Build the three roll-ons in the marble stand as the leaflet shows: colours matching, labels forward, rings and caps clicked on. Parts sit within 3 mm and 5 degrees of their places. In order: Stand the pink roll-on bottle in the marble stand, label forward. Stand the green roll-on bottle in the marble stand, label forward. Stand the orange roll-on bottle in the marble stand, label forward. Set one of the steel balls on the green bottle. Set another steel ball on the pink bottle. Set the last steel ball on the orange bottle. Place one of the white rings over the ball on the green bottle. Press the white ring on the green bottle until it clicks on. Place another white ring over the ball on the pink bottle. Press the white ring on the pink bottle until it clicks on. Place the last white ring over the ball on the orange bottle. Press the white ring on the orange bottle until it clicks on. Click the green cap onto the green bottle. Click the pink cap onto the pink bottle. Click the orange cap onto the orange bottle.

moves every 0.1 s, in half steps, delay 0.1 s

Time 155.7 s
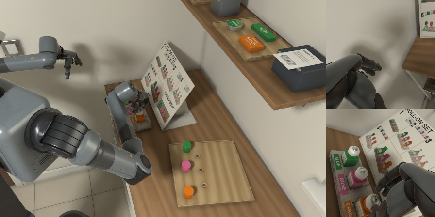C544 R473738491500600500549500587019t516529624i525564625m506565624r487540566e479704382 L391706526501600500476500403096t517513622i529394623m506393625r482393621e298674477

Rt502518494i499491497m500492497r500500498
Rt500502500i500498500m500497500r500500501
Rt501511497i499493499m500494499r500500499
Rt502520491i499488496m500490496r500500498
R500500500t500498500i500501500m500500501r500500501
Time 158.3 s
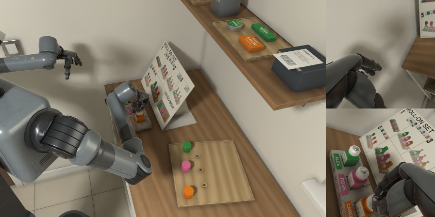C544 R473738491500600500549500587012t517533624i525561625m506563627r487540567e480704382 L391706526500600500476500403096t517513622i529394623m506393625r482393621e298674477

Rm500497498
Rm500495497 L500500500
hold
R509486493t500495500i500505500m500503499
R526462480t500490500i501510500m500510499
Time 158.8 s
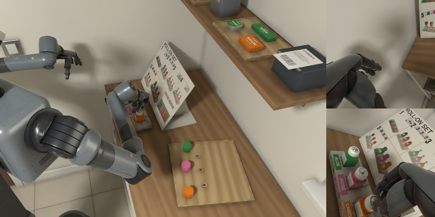C544 R473737491500600500549500587011t517533624i525561625m506561625r487540567e480703382 L391706526500600500476500403096t517513622i529394623m506393625r482393621e298674477

R549460462t500485500i501515500m500515500
R572482445t500483500i502517500m500517500
R586504435t500487500e529480424
R590516432m500507500e526476422
R588522434e517476424
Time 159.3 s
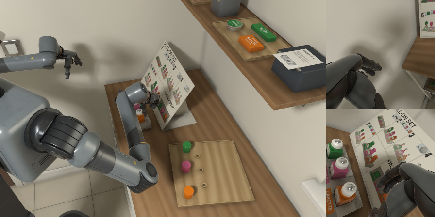C544 R491732478500600500549500587051t517513624i527581625m506581625r487540567e487699366 L391706526501600500476500403096t517513622i529394623m506393625r482393621e298674477

R586524438e512476430
R586526435e511474434
R586526435
R587528436
R587528436
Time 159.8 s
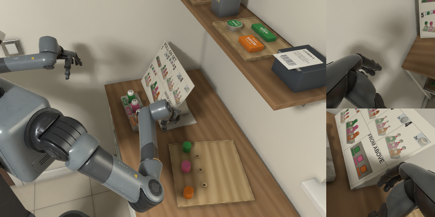C544 R514739460500600500549500587054t517511624i527582625m506582625r487540567e490692349 L391706526501600500476500403096t517513622i529394623m506393625r482393621e298674477

R577532441
R564534452
R543526467
R518512485
R504504498
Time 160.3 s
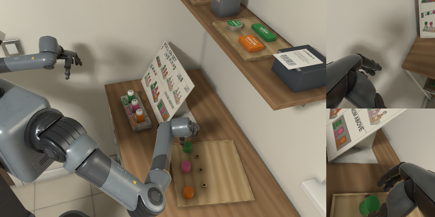C544 R531747448500600500549500587054t517511624i527582625m506582625r487540567e490688342 L391706526500600500476500403096t517513622i529394623m506393625r482393621e298674477

hold
hold
R498528503
R499554506
R500554504
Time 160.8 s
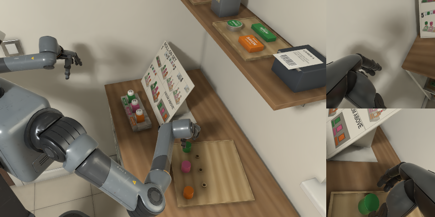C544 R531751448500600500549500587054t517511624i527582625m506582625r487540567e489691344 L391706526501600500476500403096t517513622i529394623m506393625r482393621e298674477

R501538503
R500520500
hold
hold
hold
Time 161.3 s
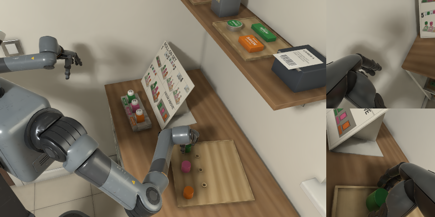C544 R531758449500600500549500587054t517511624i527582625m506582625r487540567e488693346 L391706526501600500476500403096t517513622i529394623m506393625r482393621e298674477

Rt500504500i500497500m500497500
Rt500506500i500495500m500495500
Rm500495500
Rt500504500i500495500m500495500
Rt500504500i500495500m500494500
Rt500504500i499494500m500494500
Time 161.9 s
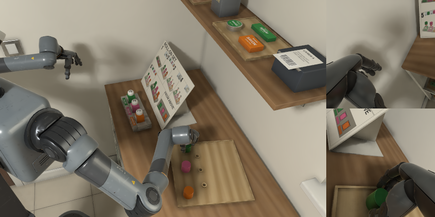C544 R531758449500600500550500587042t517517624i526576625m506576625r487540567e488693345 L391706526501600500476500403096t517513622i529394623m506393625r482393621e298674477

Rt500504500i499494500m500494500
Rt500504500i499494500m500494500
Rt499500500i500499500m500499500
Rt500511498i500495499m500495498r500500499
Rt502523494i499491497m500491496r500500497
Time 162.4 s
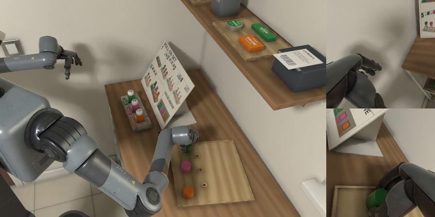C544 R531758449500600500550500587035t517519624i526570625m506570625r487540567e488693345 L391706526501600500476500403096t517513622i529394623m506393625r482393621e298674477

Rt503530491i499486496m500487495
R500494500m500487495r500500497
R496464502t503529491i499485496m500485494r500500497
R489432507r500500497
R469420521500498500500r500500497
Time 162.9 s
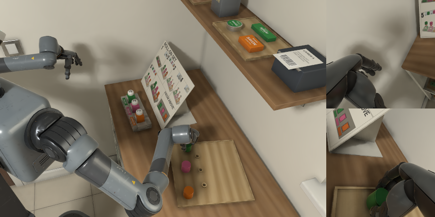C544 R531753449500600500550500587031t517522623i526569625m506570625r487540562e489690344 L391706526500600500476500403096t517513622i529394623m506393625r482393621e298674477

R447424538
R431440552500496500500m500485495r500501497
R422458560
R417472564500496500500
R414478565500496500500r500501498e499520556
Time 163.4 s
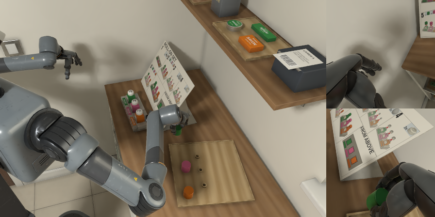C544 R514736462500600500547500588031t517522623i526569625m506570625r487541558e490693352 L391706526500600500476500403096t517513622i529394623m506393625r482393621e298674477

R413482567499494502500
R414482570501494503500
R419484573502494501500
R422484575
R426482577500496500500
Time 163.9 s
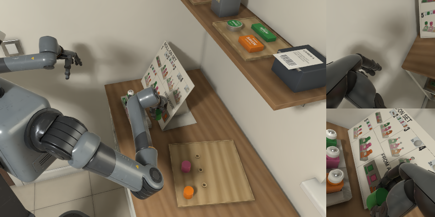C544 R491732481500600500543500590031t517522623i526569625m506570625r487542556e488698372 L391706526500600500476500403096t517513622i529394623m506393625r482393621e298674477

R429482579500494500500
R435480585500494500500
R438482588500496500500
R441482591502496501500
R445482591502496501500
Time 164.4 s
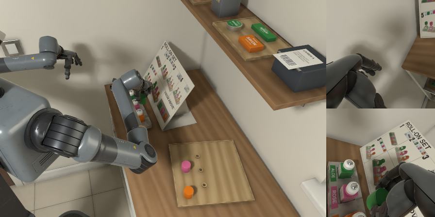C544 R473727504500600500539501592031t517522623i526569625m506570625r487542556e481697397 L391706526500600500476500403096t517513622i529394623m506393625r482393621e298674477

R449488593502496501500e467470590
R450500591500496500500
R461522572501496498500
R473536549
R489528522
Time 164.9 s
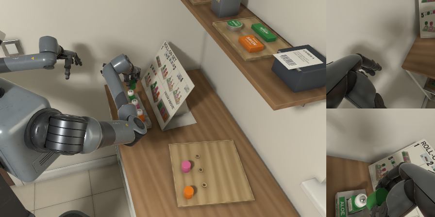C544 R460728526500600499536501593031t517522623i526569625m506570625r487542556e471691416 L391706526500600500476500403096t517513622i529394623m506393625r482393621e298674477

hold
hold
Rt504529491r500501500
R500502500 L500500500
R496518502
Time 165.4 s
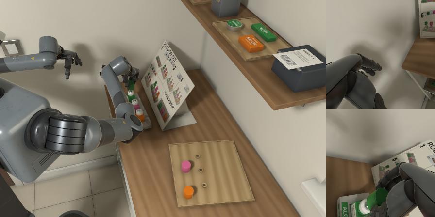C544 R460730528500600500536500593031t517522623i526569625m506570625r486542556e470691417 L391706526500600500476500403096t517513622i529394623m506393625r482393621e298674477

R495536501
R497536498
R499528497
R501524498
R500524500
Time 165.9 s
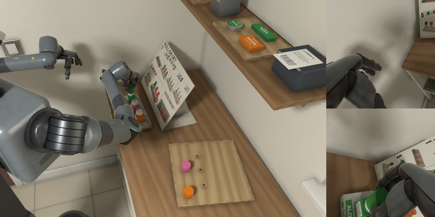C544 R459738528500600500536500593031t517522623i526569625m506570625r486543556e468693416 L391706526500600500476500403096t517513622i529394623m506393625r482393621e298674477

R500524500
R500524500
R500522500
R500522500
R501526498
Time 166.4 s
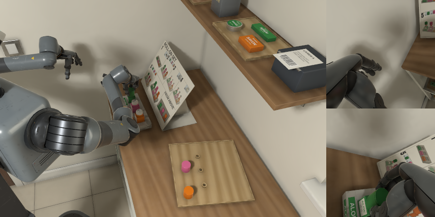C544 R459743528500600501536499593031t517522623i526569625m506570625r486543556e466694416 L391706525501600500476500403096t517513622i529394623m506393625r482393621e298674477

R501532498
hold
hold
hold
R501516498
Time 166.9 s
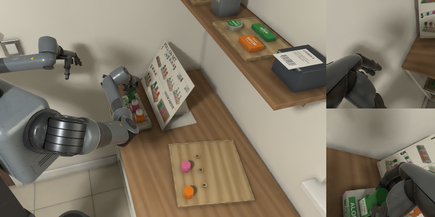C544 R459744528500600501536498593031t517522623i525568624m506569624r486543556e466694416 L391706525501600500476500403096t517513622i529394623m506393625r482393621e298674477

R501504498 L501502505
R500496500
R500488500
hold
R498492499
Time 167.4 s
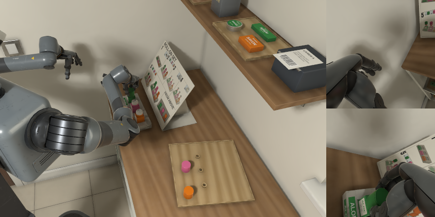C544 R459742528500600500536500593031t517522623i526569625m506570625r486543556e467694416 L391706526500600500476500403096t517513622i529394623m506393625r482393621e298674477

R501496498
L502500501
Rt502529491
hold
hold
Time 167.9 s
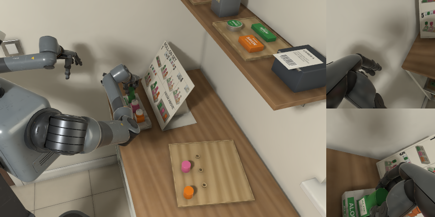C544 R459742528500600500536500593031t516522623i526569624m506570625r486543556e467694416 L391706526500600500476500403096t517513622i529394623m506393625r482393621e298674477

hold
hold
R498506499t503526493i499487497m500486495
R498510499t501512498i500494499m500494498
Rt500499500i500501500m500500501
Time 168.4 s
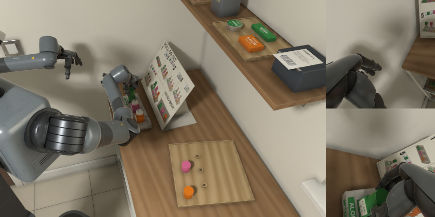C544 R459743528500600500536500593032t516521623i526569625m506570625r486543556e467694416 L392706526500600500476500403096t517513622i529394623m506393625r482393621e298674477

R501494498m500501500 L498500499
R504462493t500499500i500502500m500502500e518490497
R510430483t500499500i500502500m500502500
R529434455500502500500t500497500i500504500m500504500
R550466425499504502500t501493500i501509500m500509500r500498504
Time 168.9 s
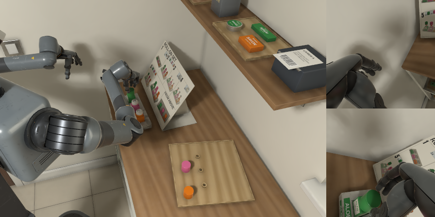C544 R462732523500600500536500593038t516518624i526572625m506573625r486543556e472694412 L391706526501600500476500403096t517513622i529394623m506393625r482393621e298674477

R561488410499506502500t501492500i501510500m500509499r500499505
R564502405500508500500t501495500r500500506
R561512406498510499500r500499506
R560516408498510499500e533510410
R560516408498510499500r500499503e532504407
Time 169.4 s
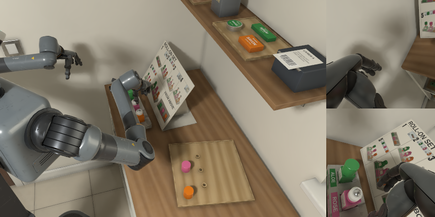C544 R478732498500600501543499590054t517511624i527582625m506582624r487541565e483699388 L391706526501600500476500403096t517513622i529394623m506393625r482393621e298674477

R560514408499510502500r500500502
R560516408499510502500
R561514410498510499500
R559514409498510499500
R559514409500510500500
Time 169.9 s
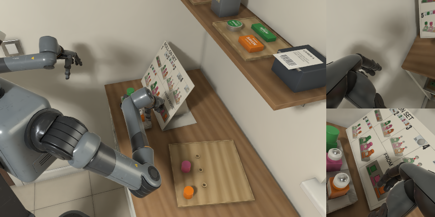C544 R494736474500600500551500586054t517511624i527582625m506582624r487541567e487698363 L391706526501600500476500403096t517513622i529394623m506393625r482393621e298674477

R559516409500510500500
R559514409497510501500
R559514409497510501500e498464417
R561514410500510500500
R561514410500508500500
